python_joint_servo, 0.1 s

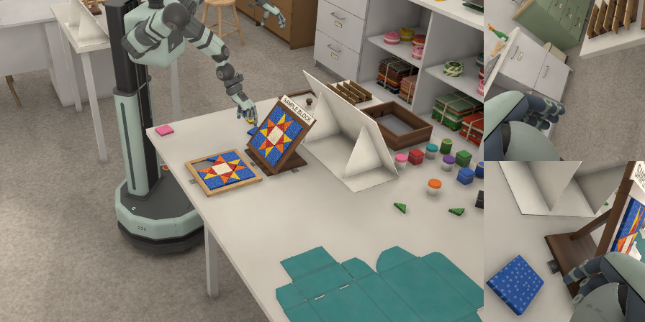R joints 132 23 23 111 39 15 7, 537 -248 918, 0 1 -100, 93 -36 0, 48, tips 13 -2 104, 13 80 105, 6 36 63, -8 34 56. L joints 164 77 38 118 77 5 -45, 442 400 1050, -1 1 -100, -99 -17 1, 81, tips 13 10 103, 18 -89 104, 3 -89 105, -11 -90 102. Torso joints 722. Base. Camera 1079 -1881 1929, -27 77 -57, 94 33 0
right.servo_j([2.307, 0.396, 0.410, 1.943, 0.683, 0.267, 0.126])
right.gripper.move(0.048)
right.move_thumb(0.013, -0.002, 0.104)
right.move_index(0.013, 0.080, 0.105)
right.move_middle(0.006, 0.036, 0.063)
right.move_ring(-0.008, 0.034, 0.056)
left.servo_j([2.864, 1.344, 0.672, 2.060, 1.351, 0.079, -0.783])
left.gripper.move(0.081)
left.move_thumb(0.013, 0.010, 0.103)
left.move_index(0.018, -0.089, 0.104)
left.move_middle(0.003, -0.089, 0.105)
left.move_ring(-0.011, -0.090, 0.102)
torso.move(0.722)
base.move(0.000, 0.000, 0.000)

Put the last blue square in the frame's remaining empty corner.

right.servo_j([2.260, 0.321, 0.451, 1.847, 0.699, 0.213, 0.153])
right.move_thumb(0.013, -0.002, 0.105)
right.move_middle(0.006, 0.036, 0.062)
right.move_ring(-0.008, 0.034, 0.055)
left.servo_j([2.865, 1.346, 0.672, 2.062, 1.353, 0.079, -0.782])
